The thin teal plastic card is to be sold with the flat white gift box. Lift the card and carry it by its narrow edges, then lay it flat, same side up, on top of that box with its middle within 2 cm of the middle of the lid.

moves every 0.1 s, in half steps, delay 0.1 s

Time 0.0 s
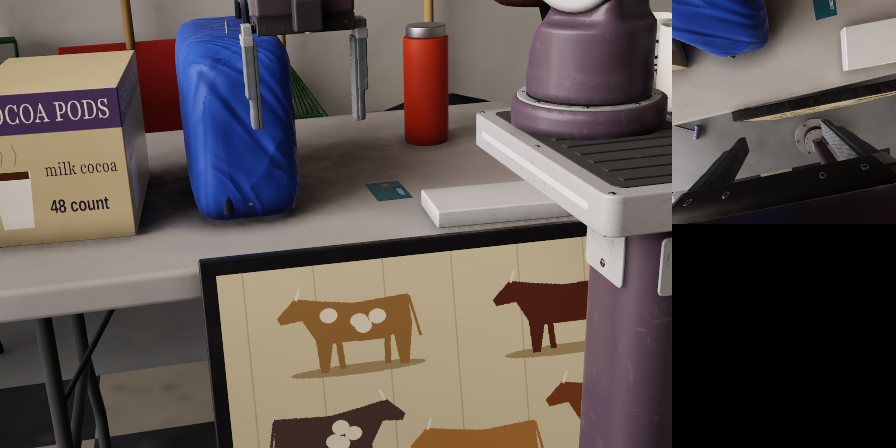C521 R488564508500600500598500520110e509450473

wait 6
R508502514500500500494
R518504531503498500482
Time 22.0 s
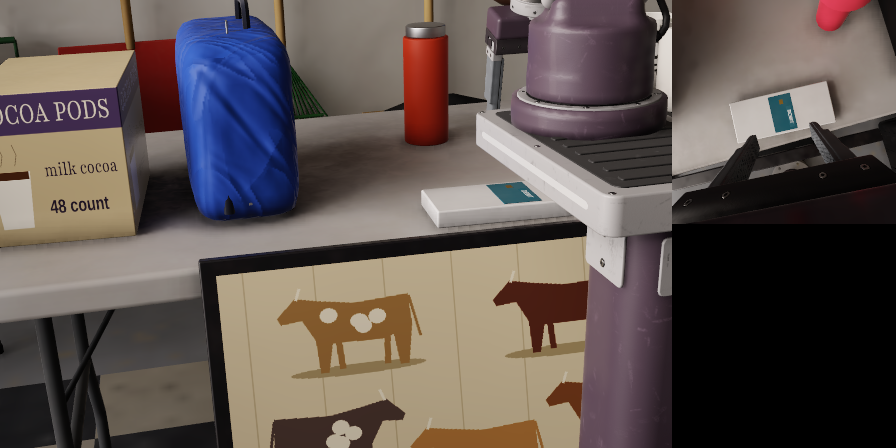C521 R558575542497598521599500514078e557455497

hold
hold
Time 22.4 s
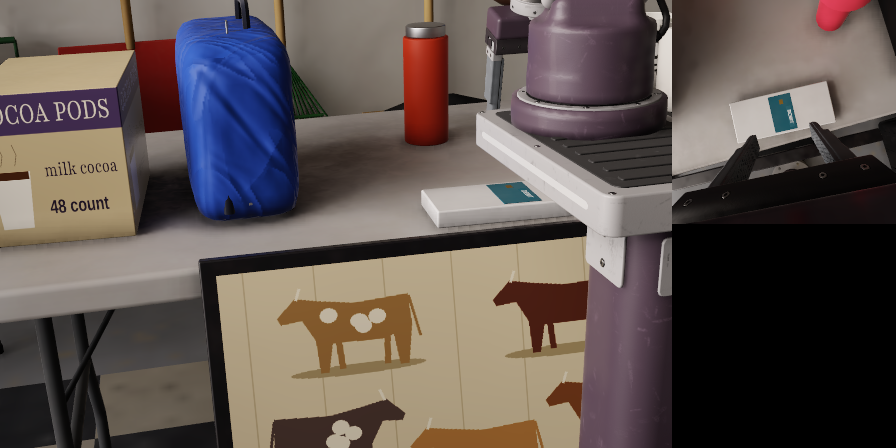C521 R558575542497598522599500514078e557455497

hold
hold
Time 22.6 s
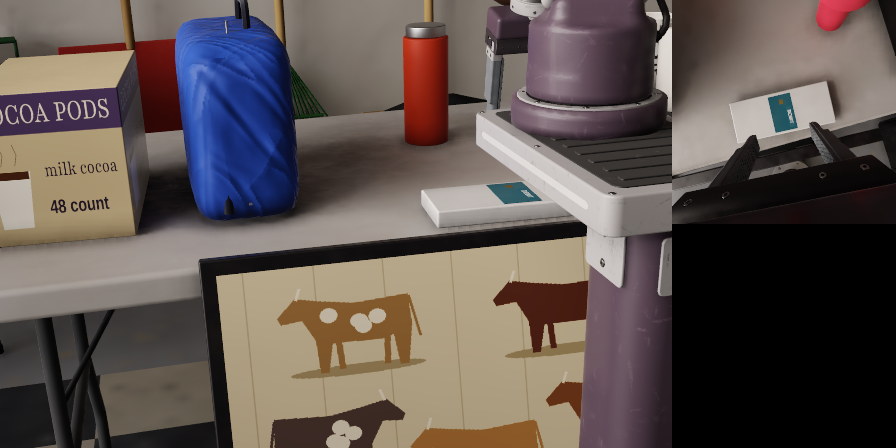C521 R558575542497598522599500514078e557455497

hold
hold
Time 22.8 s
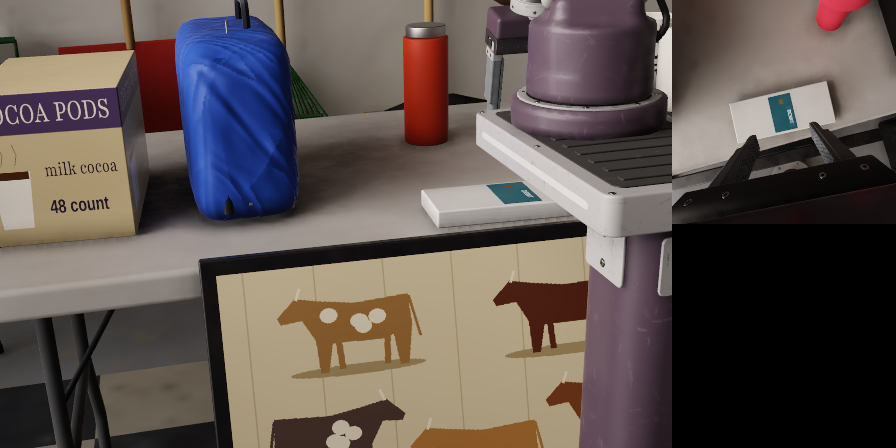C521 R558575542497598522599500514078e557455497

hold
hold
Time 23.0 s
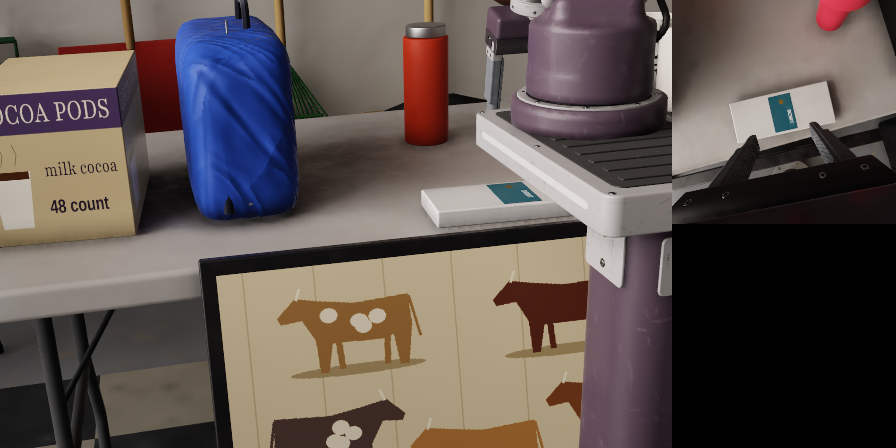C521 R558575542497598522599500514078e557455497

done
